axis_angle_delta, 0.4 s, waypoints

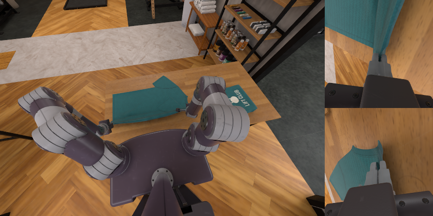R 347 -310 85, 50 -28 -82, -85 0 -52, 6. L 343 312 84, 52 -1 -86, -86 0 -52, 4. Base. Camera 4 -13 869, 44 -10 -89, -21 -98 0

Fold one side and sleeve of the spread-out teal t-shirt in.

right position: -3.5 0.0 -3.6; rotation: -0.04 1.00 0.01 3.6; gripper: 0.7
left position: -3.5 0.0 -3.5; rotation: 0.03 1.00 0.02 3.7; gripper: 0.1
base: 0.0 0.0 0.0
